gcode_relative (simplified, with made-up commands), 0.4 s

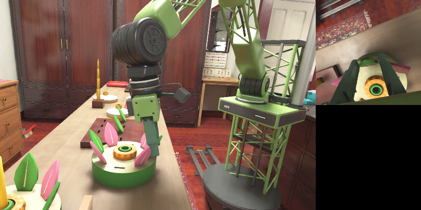R 923 289 855, -16 12 -98, 59 80 0, 41. Base. Camera 1169 643 1077, -55 -79 -25, -83 56 7

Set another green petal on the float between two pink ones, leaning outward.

G91 G1 X4.7 Y-18.3 Z33.4 A0.1 B-1.0 C1.5 S41.3
